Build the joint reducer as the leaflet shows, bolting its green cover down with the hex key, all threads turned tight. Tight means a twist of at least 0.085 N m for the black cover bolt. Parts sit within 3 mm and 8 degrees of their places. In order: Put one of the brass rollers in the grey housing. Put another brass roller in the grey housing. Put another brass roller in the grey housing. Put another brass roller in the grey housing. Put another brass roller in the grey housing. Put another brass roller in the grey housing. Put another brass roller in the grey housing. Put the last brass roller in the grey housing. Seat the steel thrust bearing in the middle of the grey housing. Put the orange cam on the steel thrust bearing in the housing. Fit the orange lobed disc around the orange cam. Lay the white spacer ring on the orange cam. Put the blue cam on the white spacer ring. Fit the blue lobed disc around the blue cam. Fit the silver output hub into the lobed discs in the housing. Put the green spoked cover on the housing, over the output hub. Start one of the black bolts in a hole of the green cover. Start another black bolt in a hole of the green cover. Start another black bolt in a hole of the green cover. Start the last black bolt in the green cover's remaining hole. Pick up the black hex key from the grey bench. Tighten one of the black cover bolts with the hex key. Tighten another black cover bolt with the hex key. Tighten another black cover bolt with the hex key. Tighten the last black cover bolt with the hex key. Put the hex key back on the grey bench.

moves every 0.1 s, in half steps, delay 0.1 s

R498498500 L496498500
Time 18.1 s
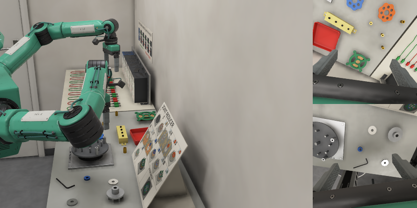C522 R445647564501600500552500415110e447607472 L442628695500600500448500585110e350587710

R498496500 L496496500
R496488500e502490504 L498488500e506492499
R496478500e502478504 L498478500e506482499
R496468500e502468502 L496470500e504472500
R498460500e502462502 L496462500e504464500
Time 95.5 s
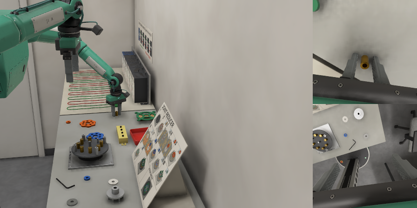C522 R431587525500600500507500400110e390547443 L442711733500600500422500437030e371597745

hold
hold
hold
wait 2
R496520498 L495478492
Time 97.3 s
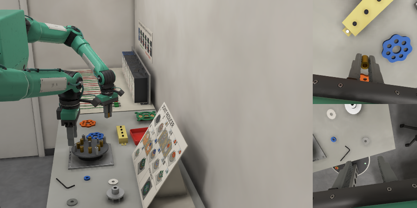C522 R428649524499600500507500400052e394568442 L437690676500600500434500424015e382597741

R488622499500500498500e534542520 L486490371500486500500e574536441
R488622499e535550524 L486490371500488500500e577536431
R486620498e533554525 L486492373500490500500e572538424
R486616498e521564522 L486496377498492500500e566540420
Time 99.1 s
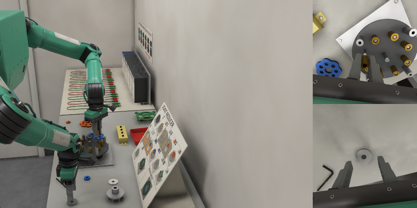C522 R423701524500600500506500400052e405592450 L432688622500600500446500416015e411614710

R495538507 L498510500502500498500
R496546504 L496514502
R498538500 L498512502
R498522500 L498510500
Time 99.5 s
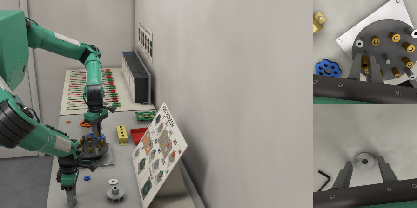C522 R423709524500600500506500400052e406597453 L432691622501600501446501416015e411615709

R496508502500500500460 L498508500
R498502500500500500460 L496508500
R498502502500500500460 L498508500
R500504502500500500490
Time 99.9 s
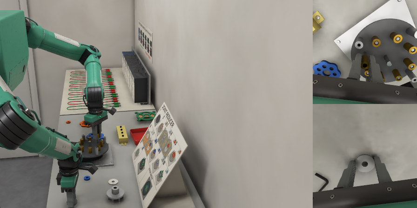C522 R423711524500600500506500400039e407598454 L432693622501600501446501416015e410616709

R500502502500500500490 L498502502
R500502502500500500490
hold
hold
R498502500
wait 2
L498508502
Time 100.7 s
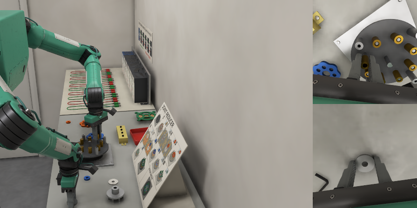C522 R423711524500600500506500400038e407598454 L432693622501600501446501416015e410616709

L498516502
L498520502
L498520502
L498516502
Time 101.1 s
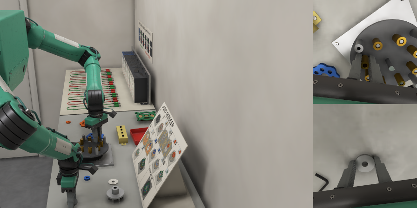C522 R423711524500600500506500400038e407598454 L432697622501600501446501416015e409617708

L498510502
hold
hold
L498500502500500500510
L498500502500500500508
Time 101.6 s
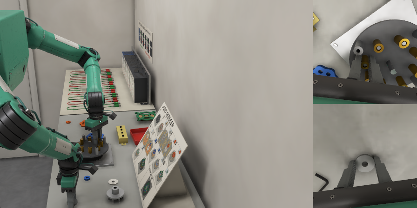C522 R423711524500600500506500400038e407598454 L432699622501600501446501416015e409619708

hold
hold
R498498502 L498496500
R499478506 L498478500
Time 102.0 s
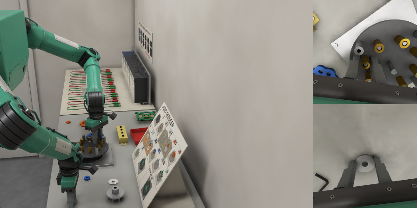C522 R423711525500600500506500400038e407598454 L432699622501600501446501416023e409619708

R500454516e508476499 L498458502
R501434548 L491452511
R501428582500498500500 L481460526500504500500
R500438611e565504561 L464474554500514500500
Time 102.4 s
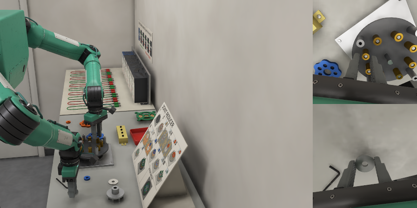C522 R423699534500600500507500400038e411595456 L431690624501600501445501416023e408614712

R502450627e580512586 L450482578500524500500
R503462633500498500500e580520600 L440490591500536502500
R503470635e574522608 L434494594500544502516
R500476631e565524615 L434498594500548500500
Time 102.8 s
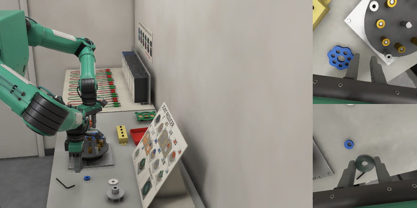C522 R424691557500600500508500400038e423597470 L421688640501600501430501429024e400609724

R501480633502498500500e558522620 L434500594500552500500
R503484635e548522625 L436504592500554502500
R503488633e538522627 L438506589500554502500
R502492627500498500500e528522622 L439506587500554500500
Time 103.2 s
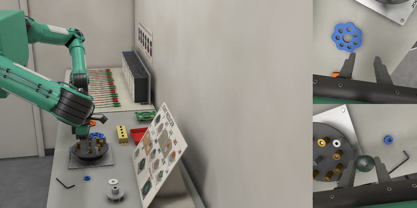C522 R425687589500600500509500400038e438603503 L406689662501600500406501465039e379597742

R501494617e519518613 L437508587500556500500
R500498589 L437510587500554500500
R500502558 L437512587500552502500
R501502526 L437516587500550502500
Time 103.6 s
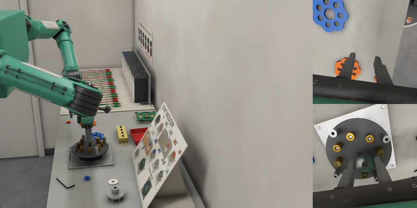C522 R425687609499600499510499400038e440606519 L394691679501600500400501500039e363589750

R498500504 L438522589500548500500
L439528585500540500500
L444532579502532500500
L458532559502520500500
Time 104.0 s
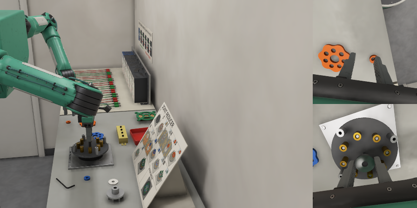C522 R425687611500600500510500400038e440607523 L381696698500600500405500532039e342580754

L474528537500510500500
L486516516
hold
hold
